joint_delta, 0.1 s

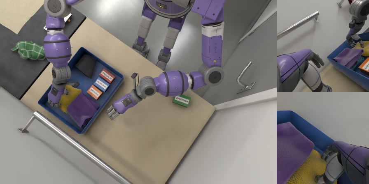R joints 94 44 -101 69 49 -40 63, 635 -304 41, 2 0 -100, 98 -22 2, 52, tips 15 13 124, 21 81 125, 4 80 125, -13 80 121. L joints 69 31 -66 100 18 -44 44, 578 -8 137, 36 -21 -91, -78 46 -42, 66, tips 15 -6 124, 21 -87 125, 4 -87 125, -13 -87 122. Torso joints 480. Base. Camera 615 128 1302, -14 -6 -99, -40 92 0

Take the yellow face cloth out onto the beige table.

R487492502488490509507499t500500500i500500500m500500500r500500500 L500500500500500500500501t500500500i500500500m500500500r500500500 B500500500
